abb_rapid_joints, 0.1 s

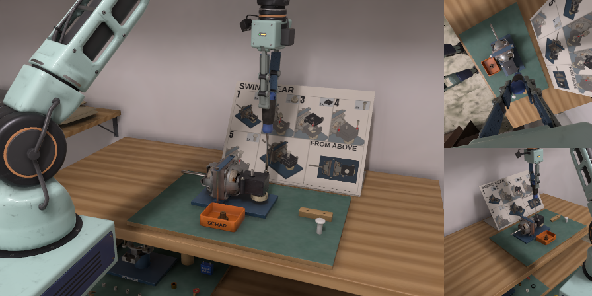R joints 30 38 8 61 -5 82 -100, 566 -258 291, -1 1 -100, 97 -23 -1, 31. Torso joints 399. Base. Camera -453 -464 533, 90 29 -34, 30 -95 0
MoveAbsJ [30.1,37.9,8.0,60.7,-4.6,82.3,-99.6], vmax, fine, tool0;
g_MoveTo 30.6;
Set_torso [399.4];
Set_base [0.0,0.0,0.0];

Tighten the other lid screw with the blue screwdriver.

MoveAbsJ [27.1,37.8,2.3,61.2,-0.8,81.4,-72.1], vmax, fine, tool0;
g_MoveTo 0.0;
Set_base [-0.1,0.0,0.0];
